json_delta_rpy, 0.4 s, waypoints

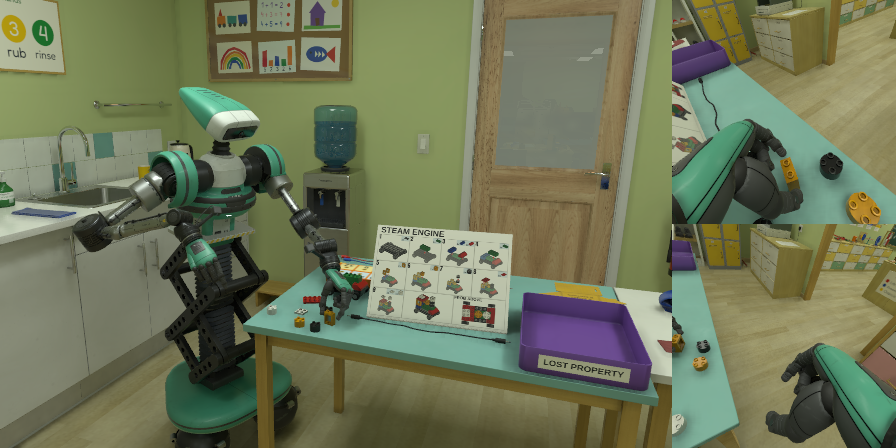R 457 -309 153, 17 38 -91, 90 -43 -1, 27, tips 15 18 124, 15 76 125, 6 44 74, -10 40 66, -22 39 59. L 661 -67 35, 3 -45 -89, -100 -5 -1, 30, tips 15 -16 124, 15 -78 125, 7 -43 74, -10 -40 66, -21 -39 60. Base. Camera 1620 -1143 655, -64 73 -23, 75 66 1

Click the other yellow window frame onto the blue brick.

{"right": {"position": {"x": 0.0, "y": 0.0, "z": -0.1}, "thumb": {"thumb_x": 0.1, "thumb_y": -0.1, "thumb_z": 0.0}, "index": {"index_x": 0.0, "index_y": -0.8, "index_z": 0.0}, "middle": {"middle_x": 0.0, "middle_y": -0.1, "middle_z": 0.0}, "ring": {"ring_x": 0.0, "ring_y": 0.0, "ring_z": 0.2}, "little": {"little_x": 0.5, "little_y": -0.2, "little_z": -0.2}}, "left": {"position": {"x": 0.0, "y": 0.0, "z": 0.1}, "grip": 0.01, "thumb": {"thumb_x": 0.1, "thumb_y": -13.4, "thumb_z": 0.0}, "index": {"index_x": 0.0, "index_y": 13.5, "index_z": 0.0}, "middle": {"middle_x": 0.0, "middle_y": 0.0, "middle_z": 0.1}, "ring": {"ring_x": 0.0, "ring_y": 0.0, "ring_z": 0.2}, "little": {"little_x": 0.4, "little_y": 0.0, "little_z": 0.0}}}
